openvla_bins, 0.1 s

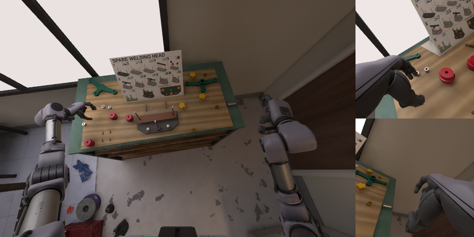R 380 -37 597, 7 3 100, 19 -98 1, 31, tips 15 15 109, 24 78 110, 5 43 74, -11 40 66, -27 38 59. L -538 -31 826, 26 36 90, -6 93 -36, 52, tips 15 -13 124, 24 -80 126, 5 -80 125, -11 -40 66, -27 -38 60. Base. Head 0 69. Camera 854, 0 -36 -93

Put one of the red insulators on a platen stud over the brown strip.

128 128 128 128 128 128 82 128 128 128 128 128 128 128 128 128 128 128 128 128 128 128 128 128 128 128 128 128 139 128 128 128 128 128 128 128 128 128 128 128 128 128 128 128 126 114 126 128 128
